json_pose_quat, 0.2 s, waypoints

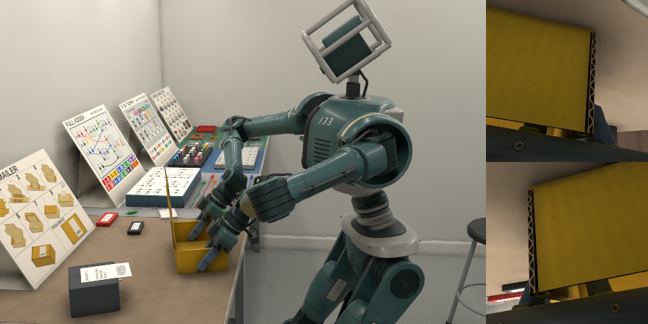R 469 -132 29, 64 2 -77, -2 100 1, 30. L 458 75 27, 63 2 -78, -2 100 1, 30. Base. Camera 555 1407 656, -15 -96 -25, -99 16 0
{"right": {"position": [0.469, -0.132, 0.029], "rotation": [0.339, -0.008, 0.941, 0.010], "gripper": 0.030}, "left": {"position": [0.458, 0.075, 0.027], "rotation": [0.335, -0.006, 0.942, 0.009], "gripper": 0.030}, "base": [0.000, 0.000, 0.000]}

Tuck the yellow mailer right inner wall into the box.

{"right": {"position": [0.470, -0.129, 0.038], "rotation": [0.354, -0.005, 0.935, 0.005]}, "left": {"position": [0.458, 0.073, 0.037], "rotation": [0.348, -0.008, 0.937, 0.010]}}
